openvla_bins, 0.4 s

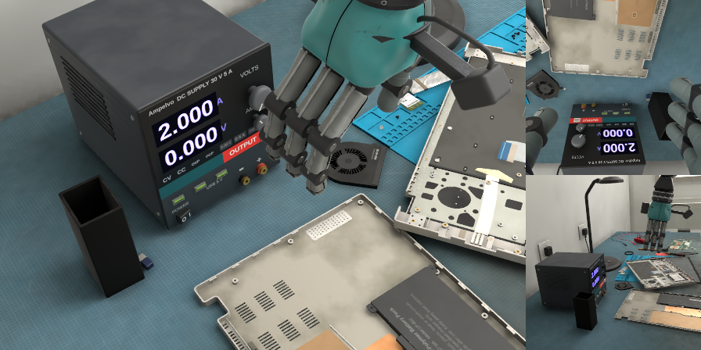R 57 -33 502, -9 63 77, -72 49 -48, 82, tips 0 -50 122, 19 47 123, 0 47 123, -19 47 123. Camera 1325, -8 -70 -71

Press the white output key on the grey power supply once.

123 129 174 151 81 131 180 128 125 127 128 125 128 128 125 128 128 125 128
